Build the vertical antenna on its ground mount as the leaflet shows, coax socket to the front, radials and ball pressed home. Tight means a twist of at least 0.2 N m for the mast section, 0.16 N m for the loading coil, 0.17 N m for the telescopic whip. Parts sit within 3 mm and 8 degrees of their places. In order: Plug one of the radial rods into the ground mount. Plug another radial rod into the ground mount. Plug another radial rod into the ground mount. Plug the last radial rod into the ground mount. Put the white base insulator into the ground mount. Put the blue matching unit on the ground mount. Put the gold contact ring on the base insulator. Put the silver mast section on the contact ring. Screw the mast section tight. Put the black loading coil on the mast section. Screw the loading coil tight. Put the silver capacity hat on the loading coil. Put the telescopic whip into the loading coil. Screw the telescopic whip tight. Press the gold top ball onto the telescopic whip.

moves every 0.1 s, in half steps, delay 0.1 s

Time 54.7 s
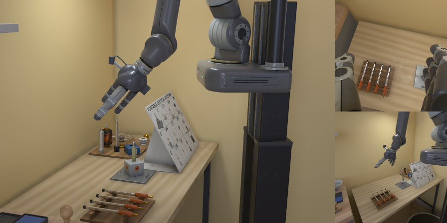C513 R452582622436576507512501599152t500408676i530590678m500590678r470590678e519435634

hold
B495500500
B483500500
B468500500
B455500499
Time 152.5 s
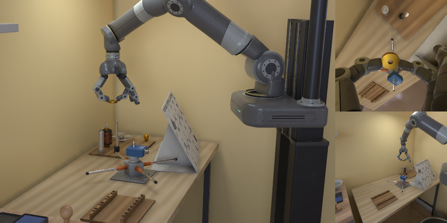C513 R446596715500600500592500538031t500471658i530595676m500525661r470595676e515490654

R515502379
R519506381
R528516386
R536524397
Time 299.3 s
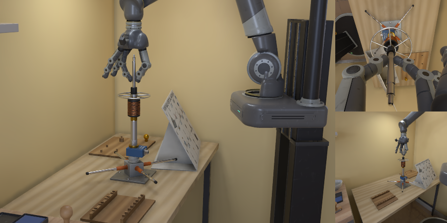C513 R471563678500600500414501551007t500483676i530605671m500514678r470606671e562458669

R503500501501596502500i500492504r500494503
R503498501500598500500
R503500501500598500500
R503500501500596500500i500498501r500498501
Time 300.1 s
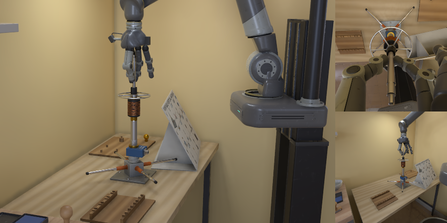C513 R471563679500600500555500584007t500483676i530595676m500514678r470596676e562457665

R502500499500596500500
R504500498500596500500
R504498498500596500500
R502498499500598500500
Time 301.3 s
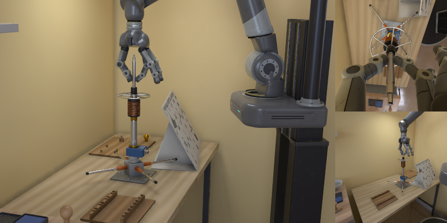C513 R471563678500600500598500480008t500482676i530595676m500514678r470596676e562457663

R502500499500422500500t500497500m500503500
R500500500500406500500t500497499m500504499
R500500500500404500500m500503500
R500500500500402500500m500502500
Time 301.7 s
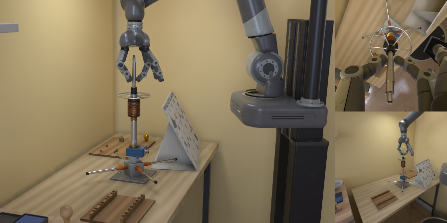C513 R471563678500600500593500536014t500479676i530595676m500517678r470596676e562457664

R499500503500402500500i500512494m500501500r500512493
R498500501499402498500i500519489m500501500r500517490
R498500501499404498500i500520488r500518489
R500500500500402500500i500516489r500517488
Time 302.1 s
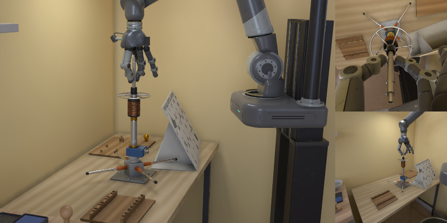C513 R471563678500600500534500594017t500478676i530611668m500518678r470610668e562458666

R501500502500402500500i500513490r500513490
R500498500500404500500r500510492
R497500499500404500500
R499500498500402500500i500503498
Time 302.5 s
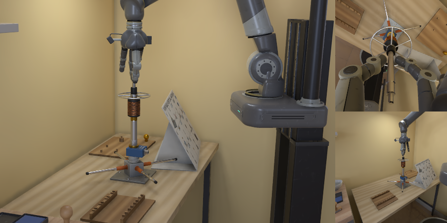C513 R471563679500600500468500595017t500478676i530622659m500518678r470623658e562457667

R500500500500402500500
R500500500499404498500
R500500500499404498500e500500513
R500500500500402500500
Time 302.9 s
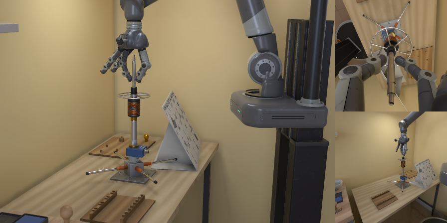C513 R471563678500600500408500538017t500478676i530625657m500518678r470624657e562458669

R501500502500404500500
R501500497500404500500
R499500498500402500500
R500500500500402500500
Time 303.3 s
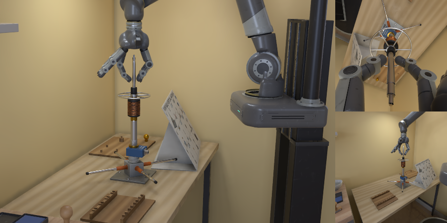C513 R471563678500600500407500464017t500478676i530625657m500518678r470624657e562458670

R501500502502404499500
R502500499502404499500t500502500m500498500
R502500499500404500500t500505500m500496500
R500500500500406500500
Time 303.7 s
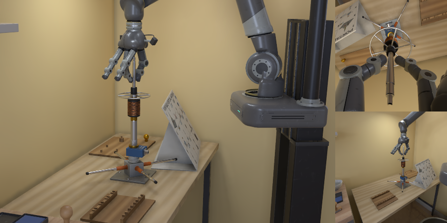C513 R471563678500600500449500414015t500479676i530625657m500518678r470624657e562458671

R500500500500462500500t500505500m500496500
R497500499500544500500t500499500m500496500
R497500499500588500500t500502499m500497499
R500500500500598500500t500507497i500497503m500489495r500495504
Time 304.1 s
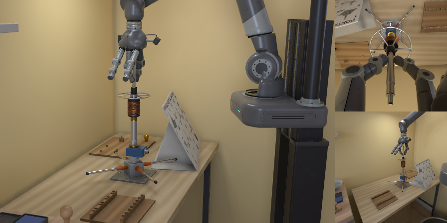C513 R471563678500600500452500412010t500481676i530625657m500515678r470624657e562458671

R501500502500598500500t500514495i500493506m500483492r500493506
R500498500500598500500t500514494i500493506m500482491r500492506
R500498500500596500500t500514495i500492506m500481492r500492506
R501498502498596501500i500492506r500492506
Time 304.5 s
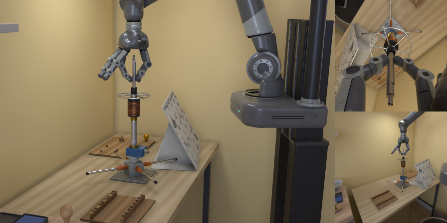C513 R471564678501600500402501478007t500483675i530618663m500514677r470616664e562458669

R501498502498598501500t500513495i500492506r500492505
R501498502500598500500i500492505m500480491r500492505
R501498502500598500500i500492505r500492505
R501498502500596500500i500493504r500492505
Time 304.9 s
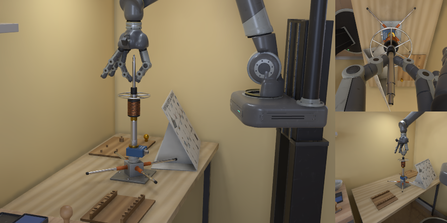C513 R471564678500600500410500543007t500484676i530609669m500514678r470608669e562458669

R501498502500596500500i500492504r500492505
R503498501500596500500i500493504r500492504
R503498501500596500500i500494503
R503498501500596500500i500494503
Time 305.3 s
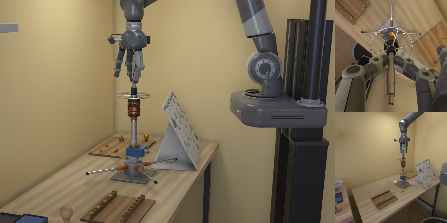C513 R471564678500600499472500596007t500484676i530600674m500514678r470597675e562457667

R503498501500598500500i500496501r500497501
R504498500500598500500
R504498498500596500500i500498501
R504498498500596500500
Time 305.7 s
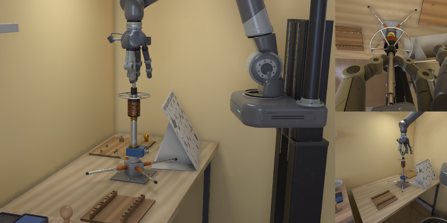C513 R471564679500600500538500593007t500483676i530595676m500514678r470595676e562457666

R504498498500598500500
R504498498500598500500
R504498498500596500500
R504498498500596500500
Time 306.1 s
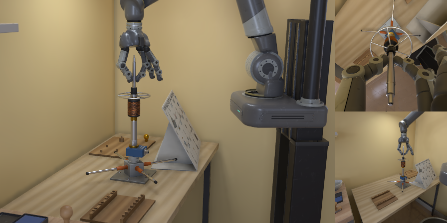C513 R471564679500600500591500542007t500483676i530594677m500514678r470594676e562457664

R503500496500598500500e501500502
R502500499500578500500
R501498502500538500500
hold
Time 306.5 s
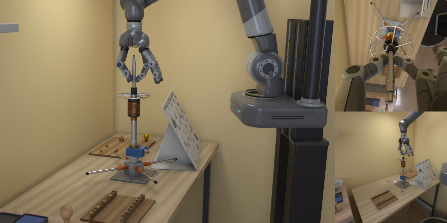C513 R471564678500600500598500479007t500483676i530594677m500513677r470594676e562457664

hold
R501500502500500500500
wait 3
R502500504500498500500t500512495m500484493
R502500504502494499500t500505498m500492497
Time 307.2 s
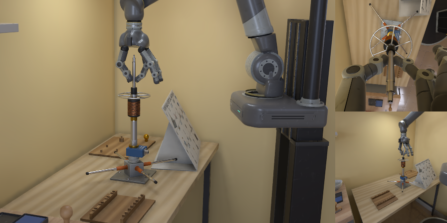C513 R471564678500600500598500478006t500483676i530594677m500513677r470594676e561457664

R502500504506478499500t500499500m500501500
R503500501513460500500t500498500m500502500
R503502501518446500500t500497500m500503500
R502504499521436500500t500497500m500503500
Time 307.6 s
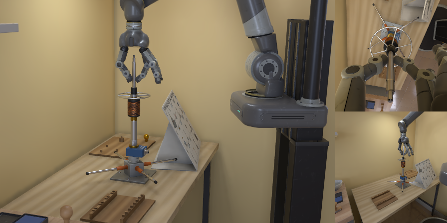C513 R471564678500600505600500494010t500481676i530594677m500515678r470594676e562457664

R503504496523428506500t500491499i500511494m500510500r500511494
R504506495525422509500t500489499i500517491m500511500r500520489
R505508497524418512500t500492500i500517491r500520489
R506512499522414516500i500516489r500515490
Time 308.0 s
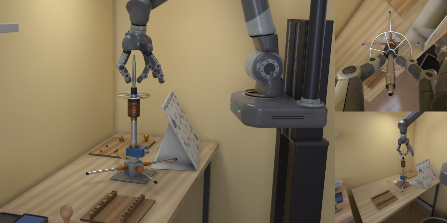C513 R472565678489597520588500547025t500474676i530603673m500522678r470603672e568456663

R507516501517414520500i500513490r500512491
R508516502512420523500i500510492r500509493
R505512502509440520500i500508494r500507495
R502508504505460513500
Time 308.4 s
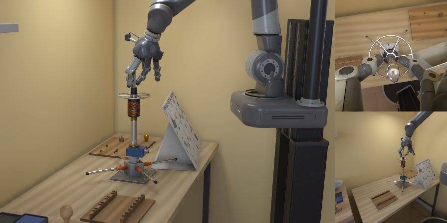C513 R472568678460590516536500593033t500470676i530622660m500527678r470623659e584453664

R501508502500470509500i500502498
R502508504500472509500r500501499
R502506504501472511500
R502506504500474509500i500503497
